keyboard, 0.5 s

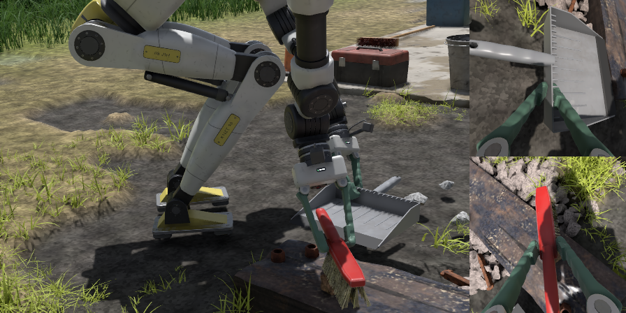R 165 527 1028, 15 84 -52, -99 10 -13, 35. L 288 614 1468, 18 79 -58, -74 -28 -61, 2. Camera 724, -2 32 95, 100 6 0

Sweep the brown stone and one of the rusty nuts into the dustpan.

R> a30 r1 s4 q18 x9 L> x2
